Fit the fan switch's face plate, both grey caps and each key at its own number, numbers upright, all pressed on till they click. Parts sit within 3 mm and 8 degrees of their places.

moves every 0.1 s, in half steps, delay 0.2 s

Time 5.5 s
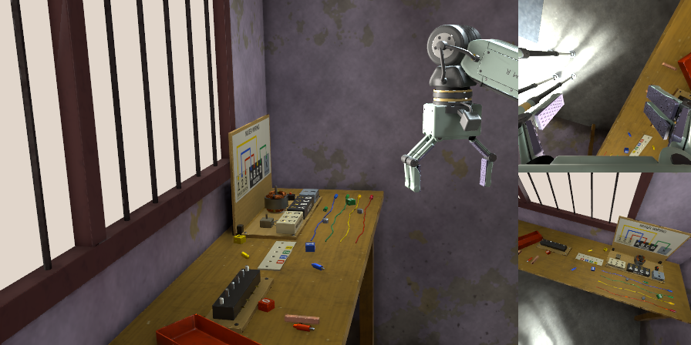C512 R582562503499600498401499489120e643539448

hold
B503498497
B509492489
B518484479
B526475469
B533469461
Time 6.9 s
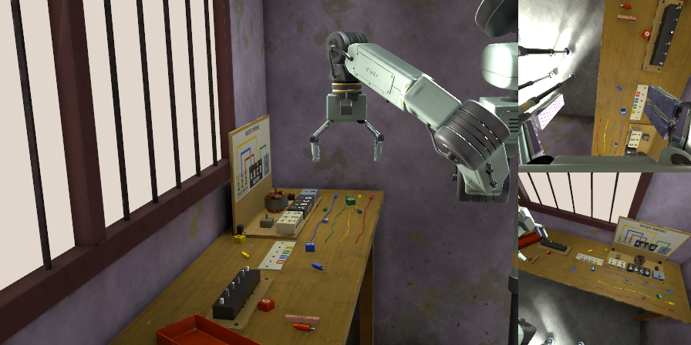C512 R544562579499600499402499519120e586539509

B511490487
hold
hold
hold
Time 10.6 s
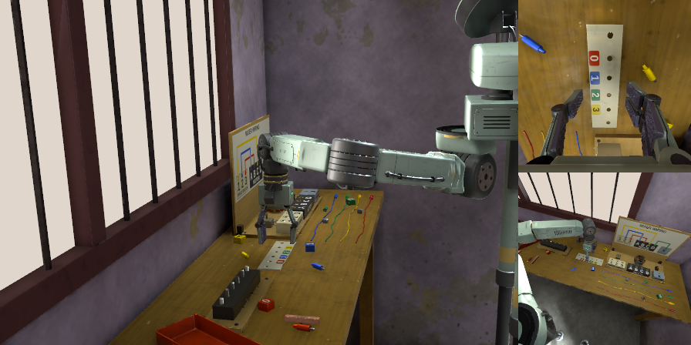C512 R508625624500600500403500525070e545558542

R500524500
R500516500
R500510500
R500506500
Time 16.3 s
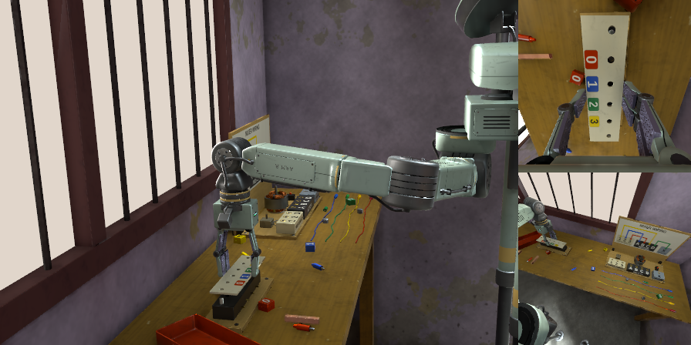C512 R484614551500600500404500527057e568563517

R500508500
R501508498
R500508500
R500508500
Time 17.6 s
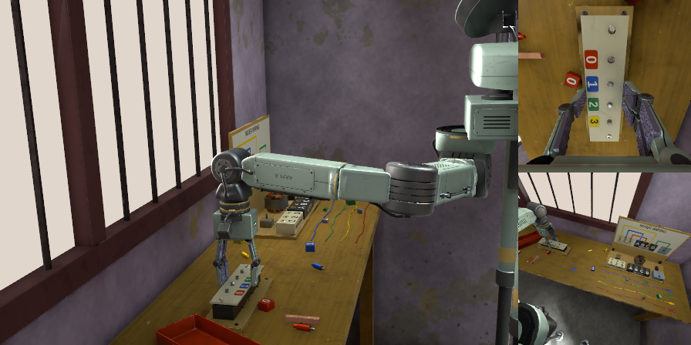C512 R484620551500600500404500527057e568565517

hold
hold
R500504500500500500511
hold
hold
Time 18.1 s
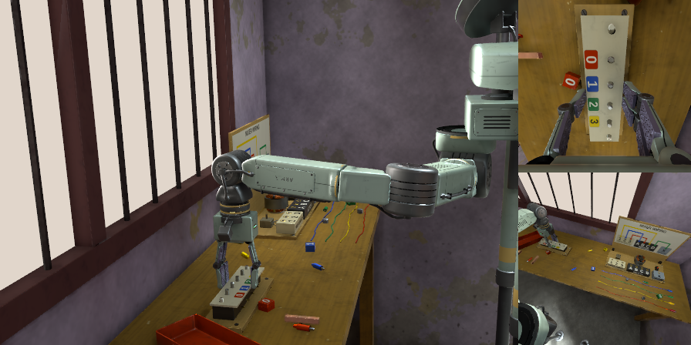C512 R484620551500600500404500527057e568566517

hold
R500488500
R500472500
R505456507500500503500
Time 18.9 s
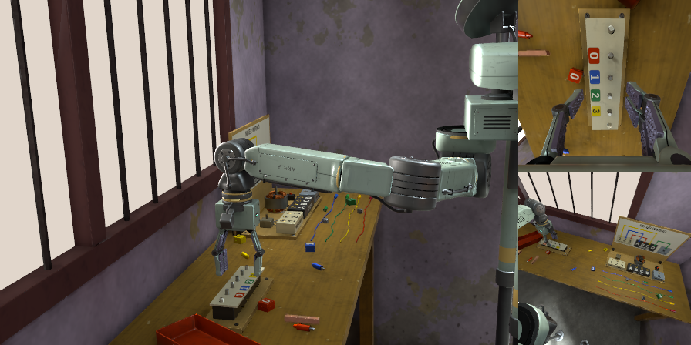C512 R486611554496600499404497529068e570560516

R551492591498512516500
R551498594499512517500
R551500591501510518500
R553500595502512520500
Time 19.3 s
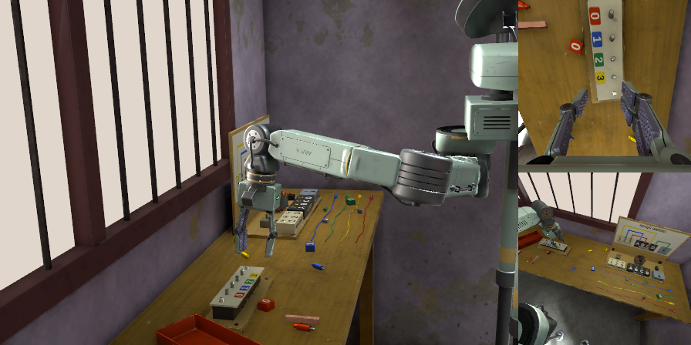C512 R496608572484599497408486537046e574559514

R553500595504512518500
R553500595504512518500
R552500592506512518500
R551498594509514517500
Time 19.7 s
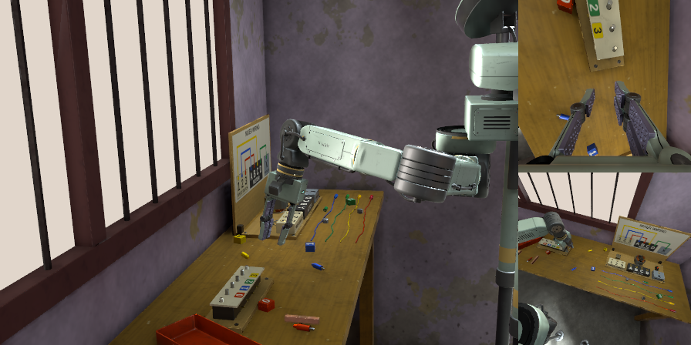C512 R508608592470595500414473544032e572557516

R553498595510514513500e464504523
R552500592510512510500
R552502592511512509500
R552500592512514504500
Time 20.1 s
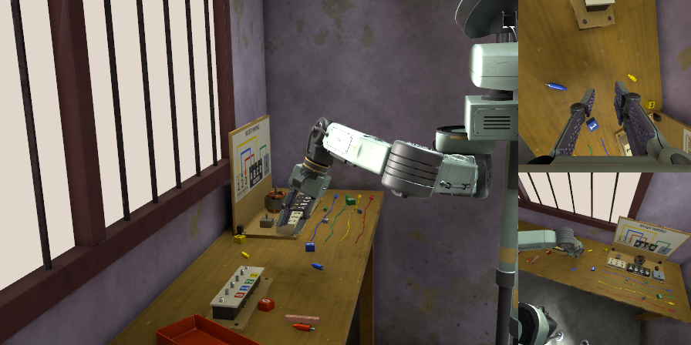C512 R519608613459591509423460550032e565556521

R553498595511514499500
R551500594510514497500
R552500592508514496500
R554500593509514495500
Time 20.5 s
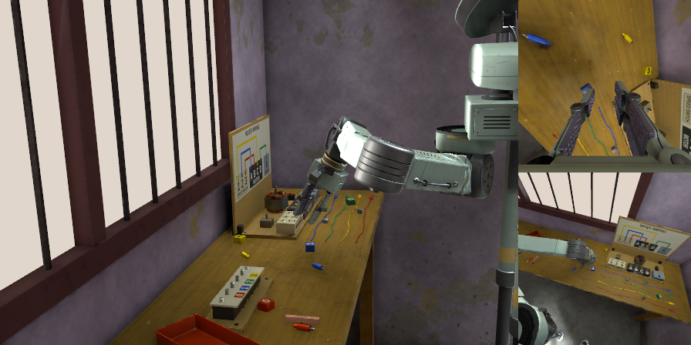C512 R531608633458588520429454553032e553555533

R555500595511514493500
R555500592508514493500
R555500595506514492500
R554500593505514491500
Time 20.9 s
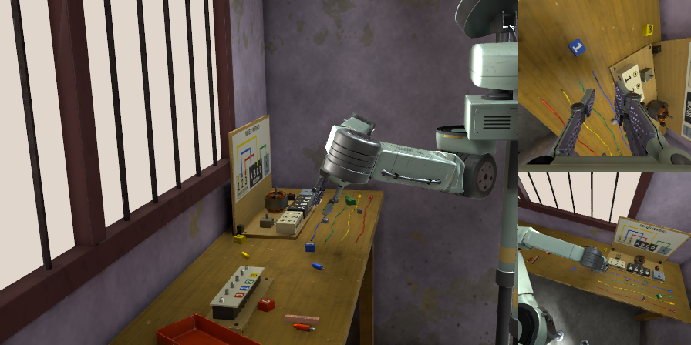C512 R543608653464588529433453558032e541553551

R554500593503514490500
R553500590499514489500
R553500590494514488500
R555500592490512487500
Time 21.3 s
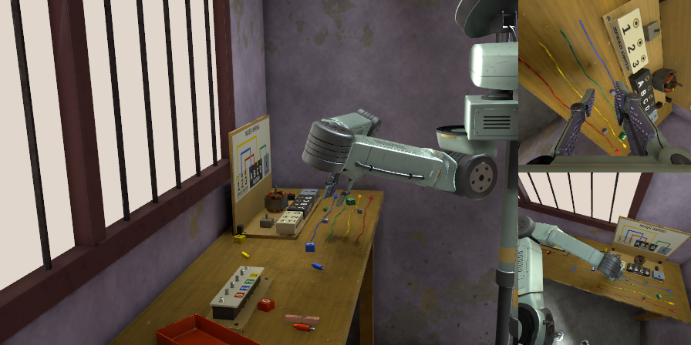C512 R554608674473590534436457563032e533552574

R555500592488512486500
R555500589487512487500
R553502590486512489500
R550510585485512490500
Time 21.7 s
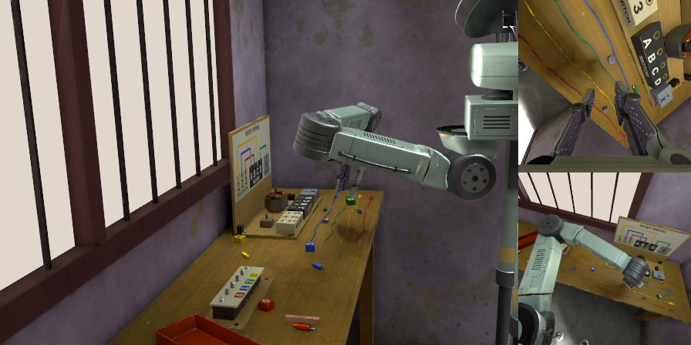C512 R566608694485595528439469572032e532550601

R544524573483512492500
R534532554482512494500
R521536532484512495500
R510532516487510494500
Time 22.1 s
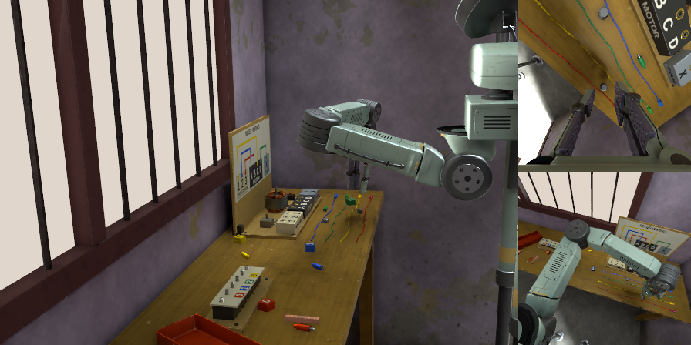C512 R577612711494598516444483581032e538553624

R503524505485508496500
R502514501487506497500
R500508500490504497500
R498504499492502497500
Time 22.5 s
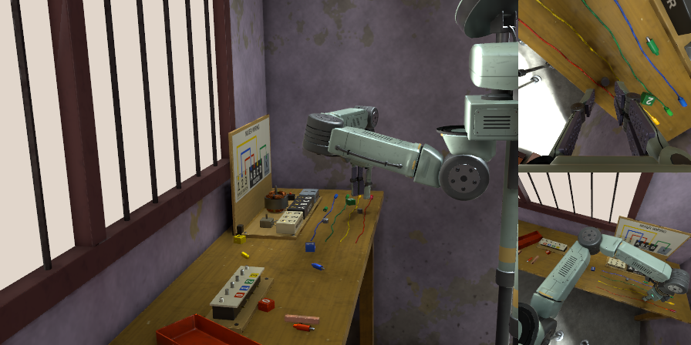C512 R579618715499600505449495586032e540556631

hold
hold
hold
R496512502
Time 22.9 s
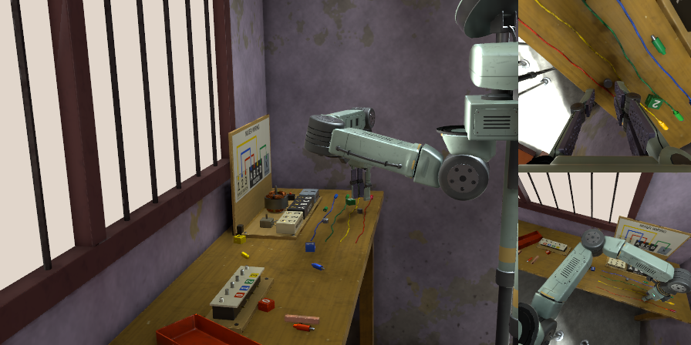C512 R579618714500600500451500587032e541557633

R492528504
R492536504
R495538503
R499532502
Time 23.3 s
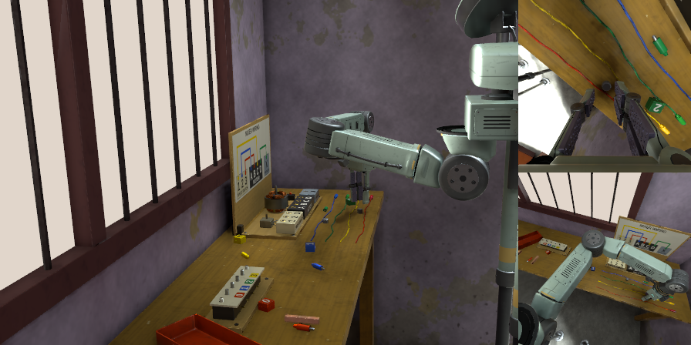C512 R578624715500600500451500587032e540559633

R500528500e498522503
R500518500
R500510500
hold
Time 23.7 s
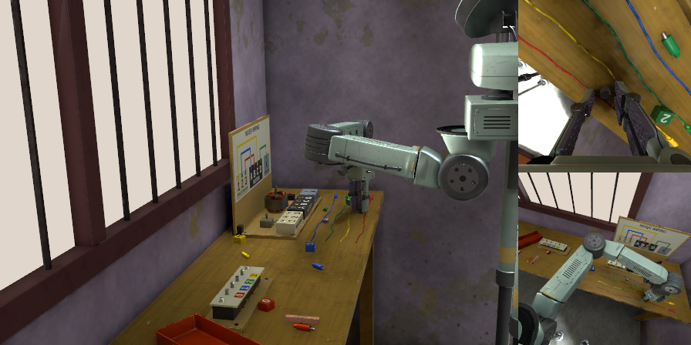C512 R578629715500600500451500587032e540563633

hold
R500500500500500500468
hold
hold
hold
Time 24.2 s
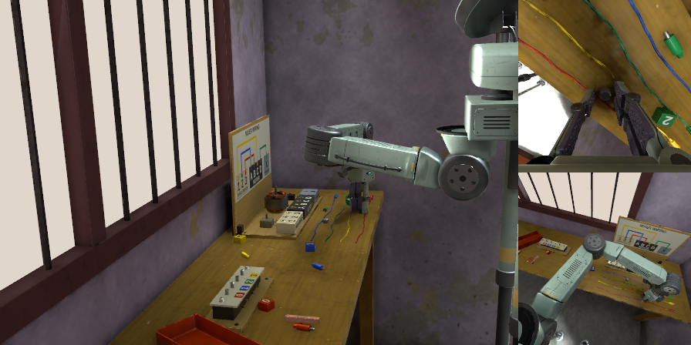C512 R578630715500600500451500587031e540563633

hold
hold
hold
hold
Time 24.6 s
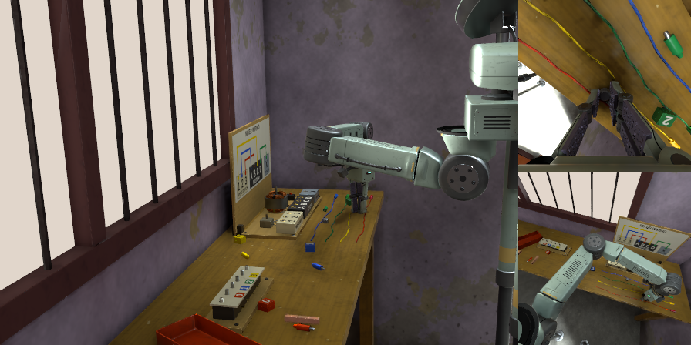C512 R578630715500600500451500587016e540563633

hold
hold
R500480500
R500458500502500501500
R497434498506498502500
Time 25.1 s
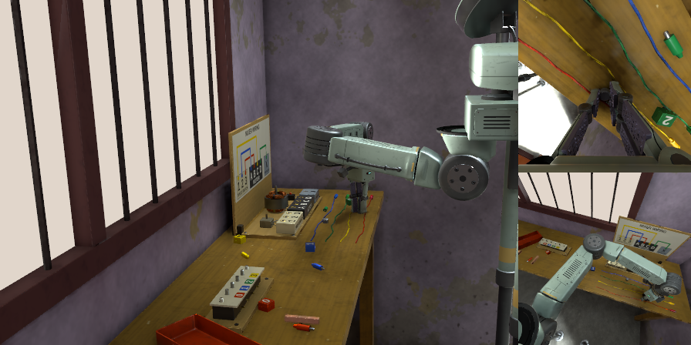C512 R578628715500600500451500587016e540562633

R493418492510494503500
R479422471512492504500
R467436448515488507500
R453460427517486508500
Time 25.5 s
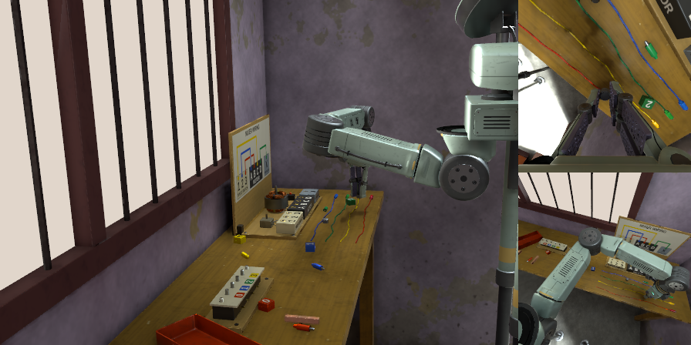C512 R576613713497600507448493585016e538554626

R443480414517488508500
R439494409518488509500e475502371
R441498410517488511500e485508371
R441500407517486514500e497506368
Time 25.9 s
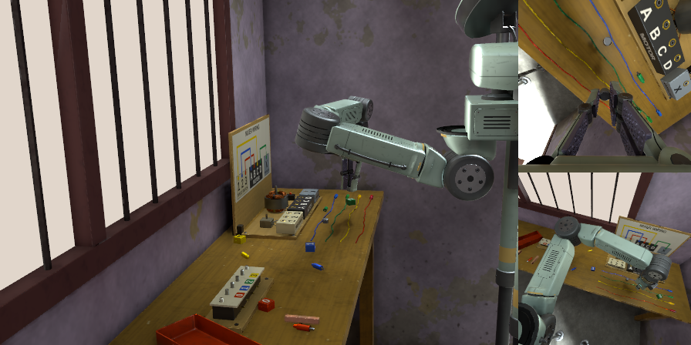C512 R564607695490597520441478577016e532550601

R439500409515486517500e507504371
R439500409514486518500
R441500410510486516500
R441500410508486516500
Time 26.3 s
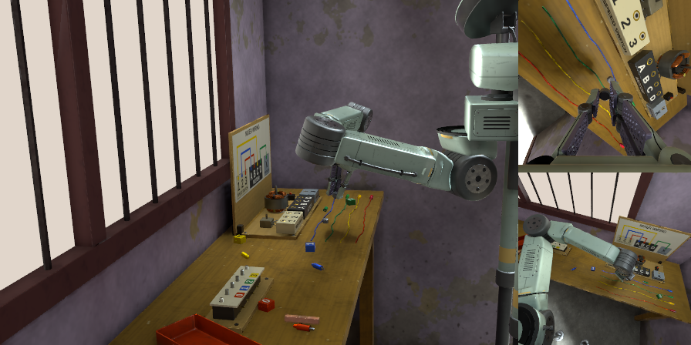C512 R551607675475592531437461567016e534551572

R441500407505486517500
R441500407502486517500
R441500407499484514500
R441500410496484512500
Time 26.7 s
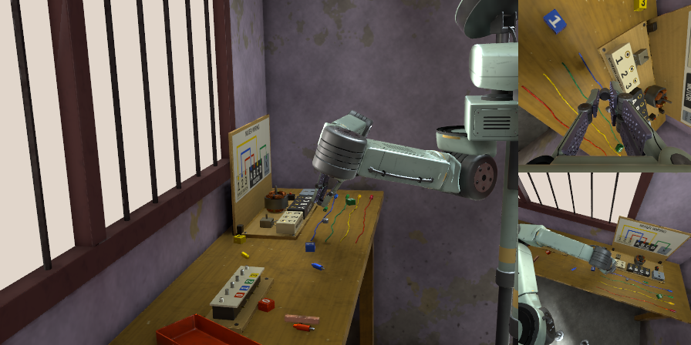C512 R538607655461587532436450558016e543554547

R441500407493484509500
R441500407491484505500
R442502409490484503500
R443502407488484499500
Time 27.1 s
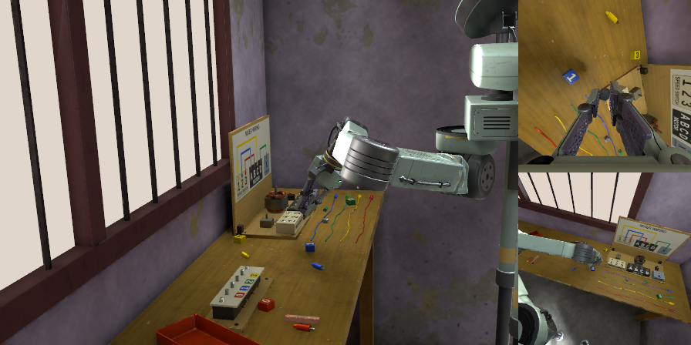C512 R525607634452585523433448553016e555556530

R443500407488486493500
R443500407489486489500
R440502405488484486500
R444502410490486484500
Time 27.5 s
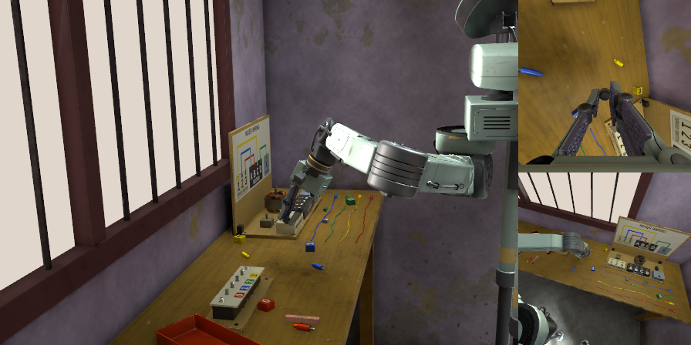C512 R512607614455588511425455549016e565557520

R443500407492486481500
R443500407495486481500
R443502404495486478500
R447504415497486478500
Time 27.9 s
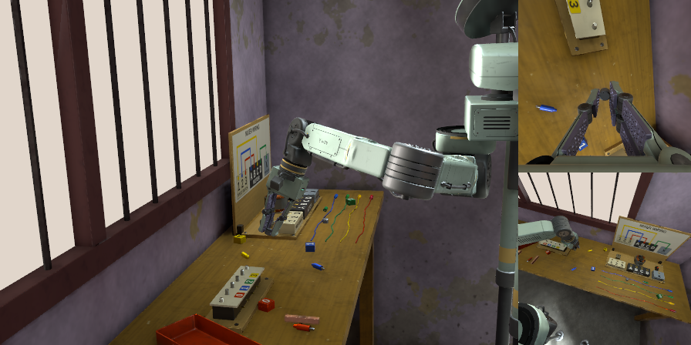C512 R500607594467594502415469543016e570557517

R453506424499486479500
R465510442500488480500
R477512459500488480500
R485514473502488481500
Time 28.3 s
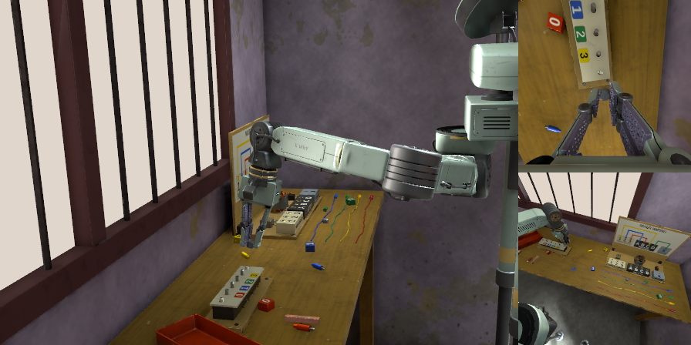C512 R490608577483599499407485534016e568558518

R493514487502490484500
R498510496501494486500
R500506500501498488500
R502502501501498493500
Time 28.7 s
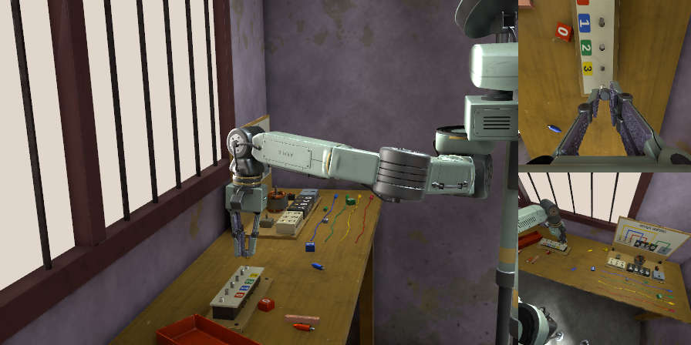C512 R488611573496600500404497527016e564559521

hold
hold
hold
R500512500
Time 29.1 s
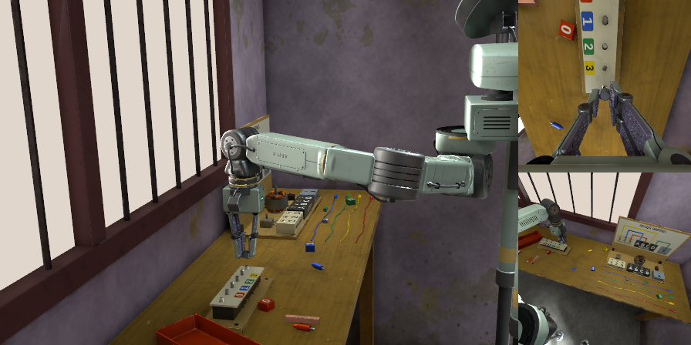C512 R488611573500600500404500526016e562559522

R500520500
R498522499
R498518499
R500516500
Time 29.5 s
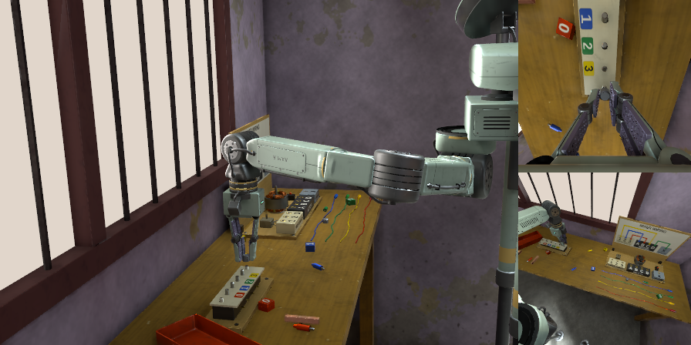C512 R488615573500600500404500526016e562560522

R502514501
R500514500
R500520500
R500526500
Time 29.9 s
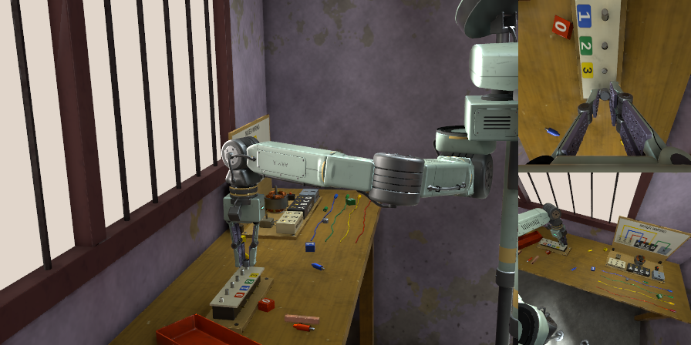C512 R488617573499600500404499526016e562561522

R499522502
R499524502
R499526502
hold
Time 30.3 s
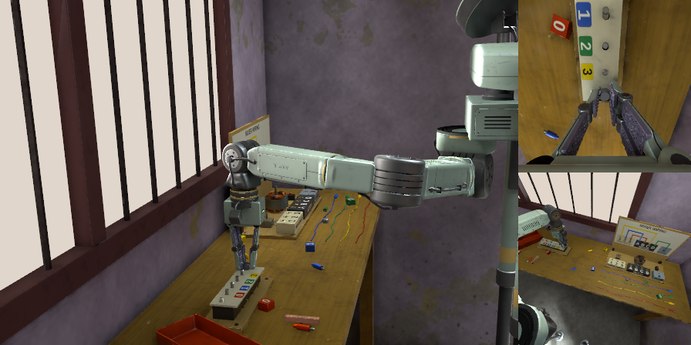C512 R488619573499600500404499526016e562562521

hold
hold
R499510502
R500498500
R500496500
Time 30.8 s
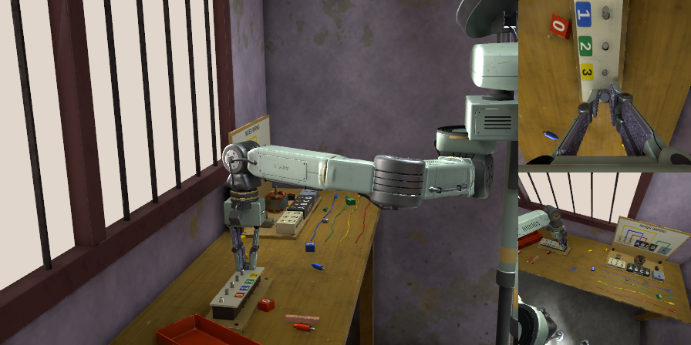C512 R488619573499600500404499526016e563562521

hold
hold
R499496502501500498510
hold
hold
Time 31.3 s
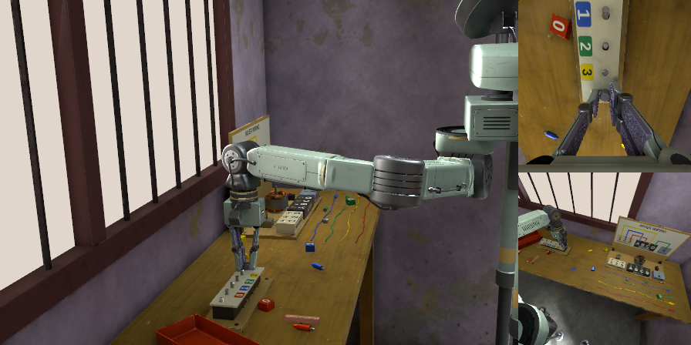C512 R488619573500600500404500526016e563562521

hold
hold
hold
R501490498
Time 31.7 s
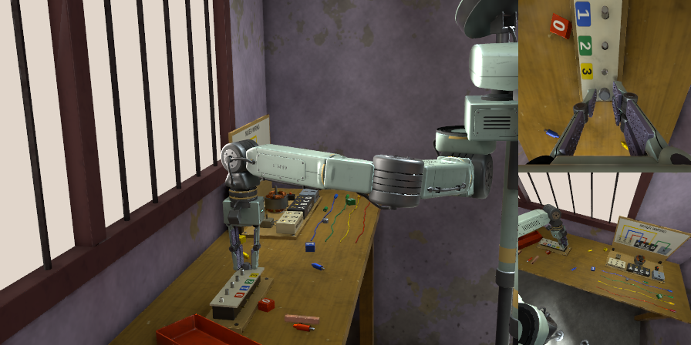C512 R488618573500600500404500526026e562562522

R501474498
R502462507499504504500
R508458519498512509500
R519466538497520510506
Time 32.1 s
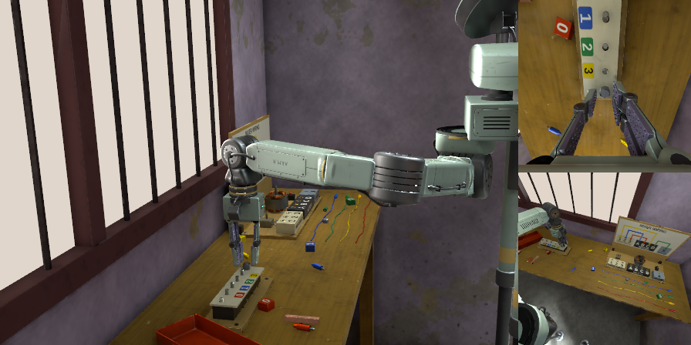C512 R488614573499600500404499527026e563560522

R530478562499528512500
R537488580499532514500e499496502
R540494588499532517500e493500505
R543500590499532517500e491498508
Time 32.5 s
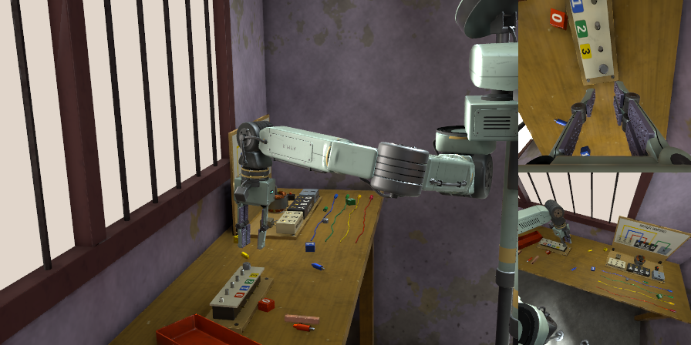C512 R494608586489599500412491546032e564557522

R542500592499534517500e486498512
R542500592500534520500e482498516
R544500593502532520500e480498520
R545500594502534520500e475500521
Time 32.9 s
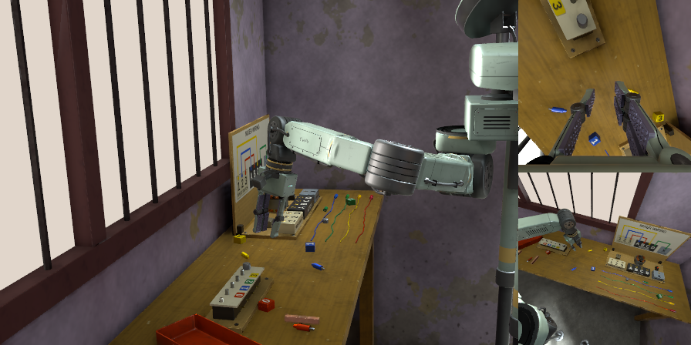C512 R504608606475597503428480566032e561556524

R542498592504534518500
R542500592503532515500
R545500594503534515500
R545500594504534514500
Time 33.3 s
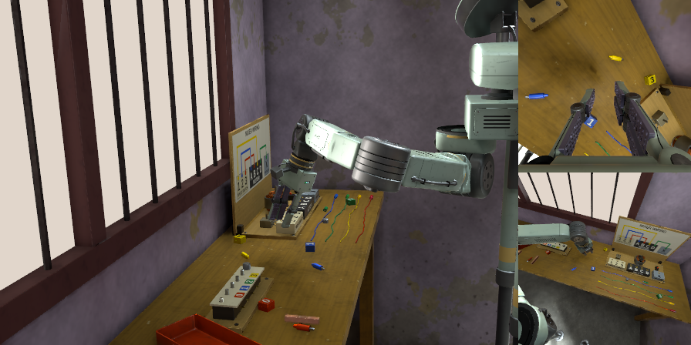C512 R513608626464592512450470581032e554555531

R545500591503532510500
R545500594499532504500
R543500590497532500500
R543500590494534495500
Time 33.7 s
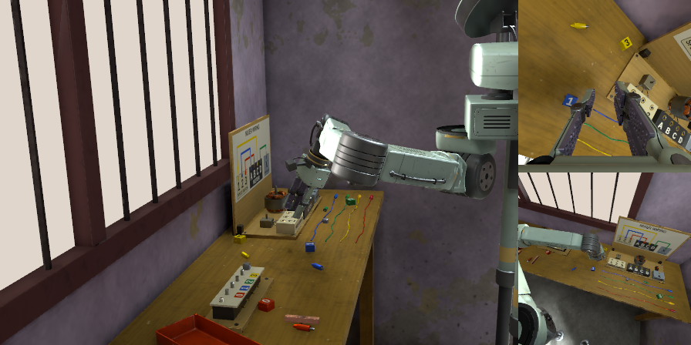C512 R523608647461589522474466590032e545553543

R545500591492534491500
R547500593490532490500
R548500591487532490500
R548502591486534489500
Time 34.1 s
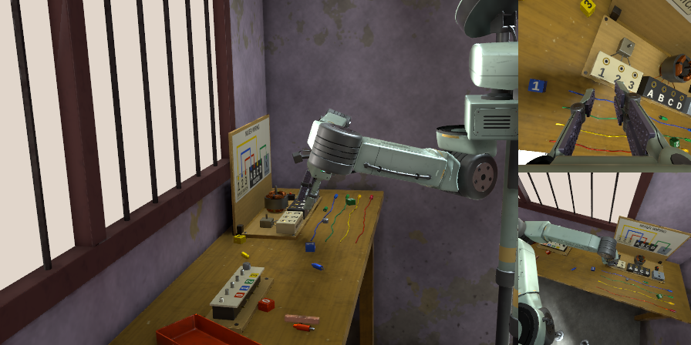C512 R533608667472593525496473596032e536552562

R546506587484534488500
R541514581483532489500
R535524568483532492500
R526532548483534492500
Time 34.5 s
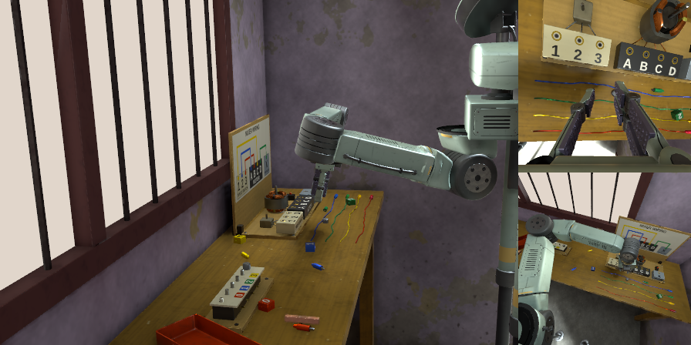C512 R543609686486597518518485597032e532551587

R516534528483534492500
R507530513485530493500
R503522505488526493500
R502514501488520493500
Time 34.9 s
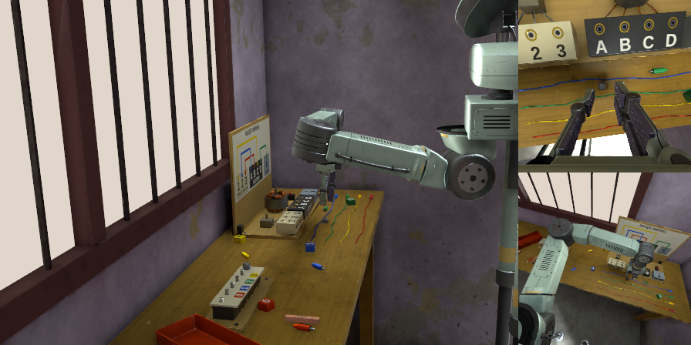C512 R547616693495600508541495591032e531555600

R501508498491512493500
R500504500494508495500
hold
hold
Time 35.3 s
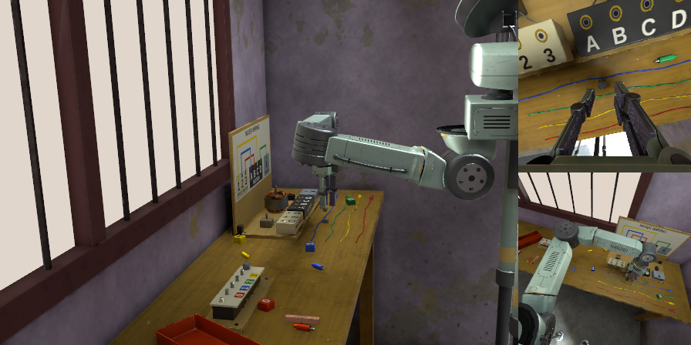C512 R547618693500600501551499586032e531557604

hold
R498512499
R498526496
R498536496
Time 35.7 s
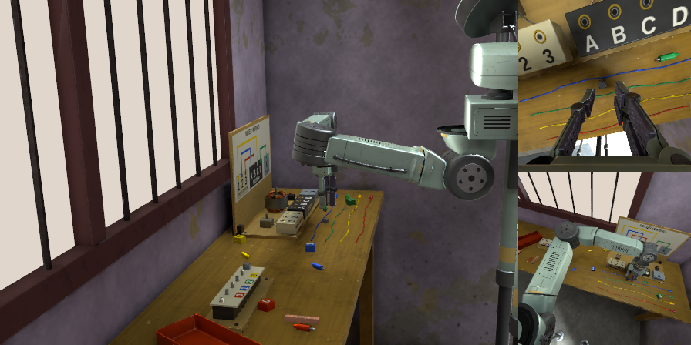C512 R547619693500600500551500586032e531558604

R497538498
R498536499
R500530500e498520503
R500518500e497518500
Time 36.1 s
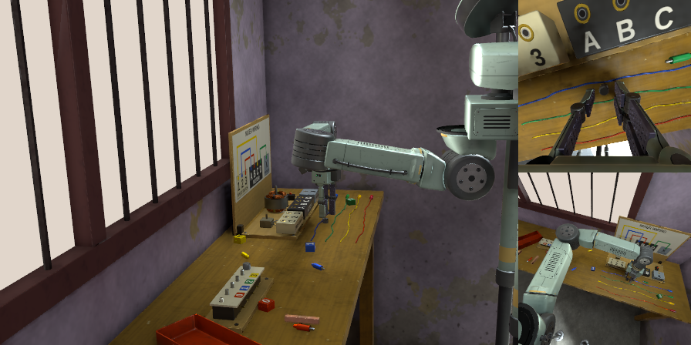C512 R547627693500600500551500586032e530561604

R500510500e499510502
hold
hold
R500500500500500500468
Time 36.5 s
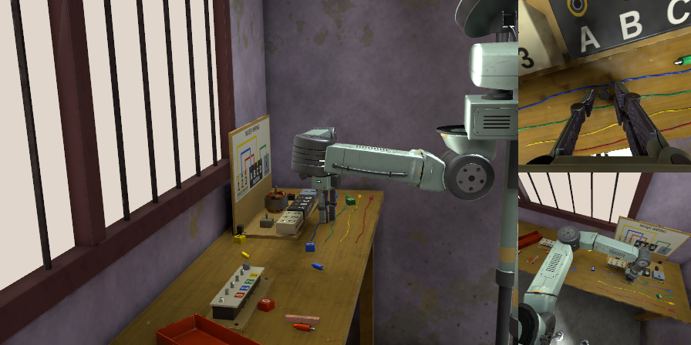C512 R547630693500600500551500586032e530564604

hold
hold
hold
hold
hold
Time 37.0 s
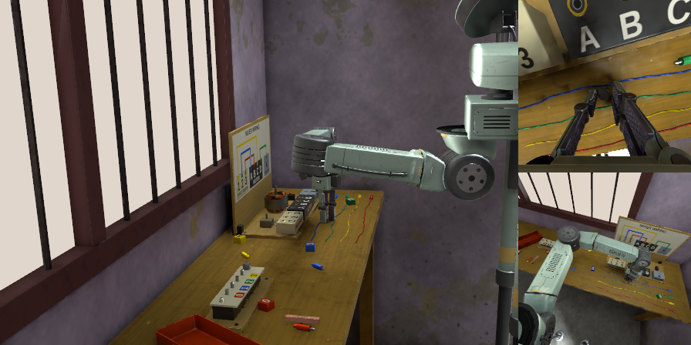C512 R547630693500600500551500586017e530564604

hold
hold
R500480500
R500458500
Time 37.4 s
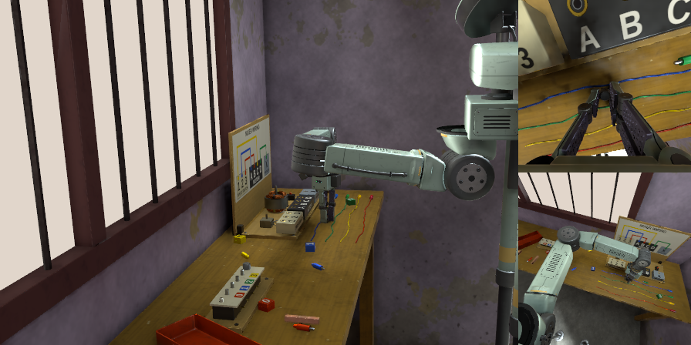C512 R547630693500600500551500586016e530564604

R498434496505504504500
R495420491511508509500
R485420470513514513500
R476436446513518516500
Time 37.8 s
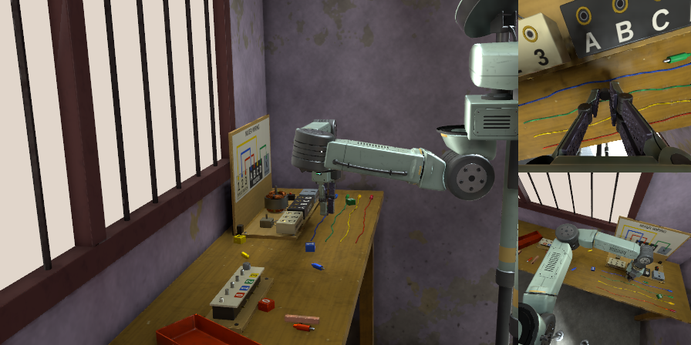C512 R546619692498600503553498585016e531557600

R465462424514518518500
R458480408514518521500
R456492401511518524500e520510368
R456498401509518527500
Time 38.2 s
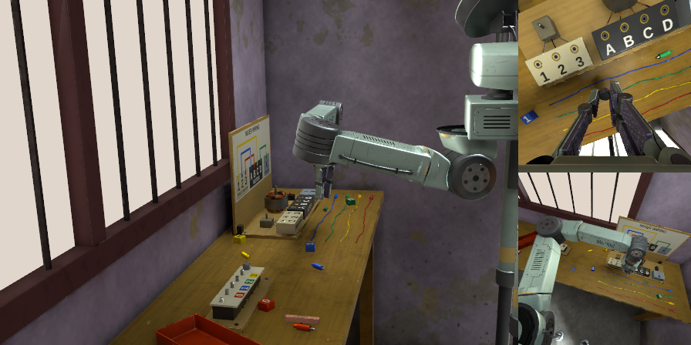C512 R540607679486598515564497577016e532552578

R456500404504518531500
R454500400501516534500
R454500400498514534500
R456500404494514533500
